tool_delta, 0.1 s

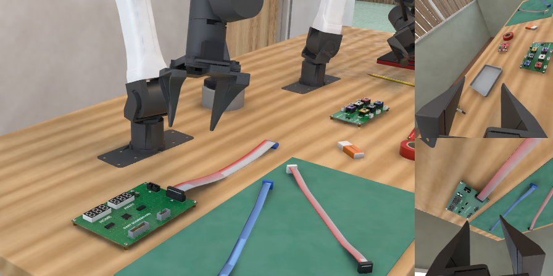R -16 316 834, -7 92 -38, 96 16 21, 63. L 529 311 1381, 15 37 -92, -81 58 10, 75. Camera 1242, 1 38 92, 100 -2 0

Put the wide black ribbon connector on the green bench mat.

R502501509506494514496
